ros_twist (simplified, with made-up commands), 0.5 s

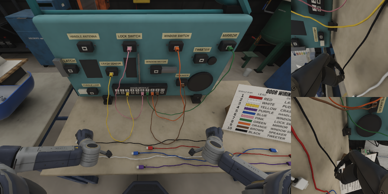R 372 -398 66, 0 -70 -71, 100 0 0, 4, tips 15 32 124, 16 59 126, 6 45 62, -10 43 56, -22 42 51. L 360 353 64, -2 71 -71, -100 -3 0, 4, tips 16 -34 124, 16 -60 125, 7 -45 62, -10 -42 56, -22 -42 51. Base. Head 0 48. Camera 110 0 710, 67 0 -74, 0 -100 0

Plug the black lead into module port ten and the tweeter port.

right_twist: {linear: {x: -0.024, y: -0.003, z: 0.021}, angular: {x: 0.00, y: 0.00, z: 0.00}}
right_gripper: {position: 0.000}
right_thumb: {thumb_x: 0.000, thumb_y: 0.000, thumb_z: 0.000}
right_index: {index_x: 0.000, index_y: 0.000, index_z: 0.000}
right_middle: {middle_x: 0.000, middle_y: 0.000, middle_z: 0.000}
right_ring: {ring_x: 0.000, ring_y: 0.000, ring_z: 0.000}
right_little: {little_x: 0.000, little_y: 0.000, little_z: 0.000}
left_twist: {linear: {x: -0.024, y: 0.003, z: 0.022}, angular: {x: 0.00, y: 0.00, z: 0.00}}
left_gripper: {position: 0.000}
left_thumb: {thumb_x: 0.000, thumb_y: 0.000, thumb_z: 0.000}
left_index: {index_x: 0.000, index_y: 0.000, index_z: 0.000}
left_middle: {middle_x: 0.000, middle_y: 0.000, middle_z: 0.000}
left_ring: {ring_x: 0.000, ring_y: -0.005, ring_z: -0.003}
left_little: {little_x: 0.000, little_y: 0.000, little_z: 0.000}
cmd_vel: {linear: {x: 0.000, y: 0.000}, angular: {z: 0.000}}
head: {pan: 0.00, tilt: 0.00}
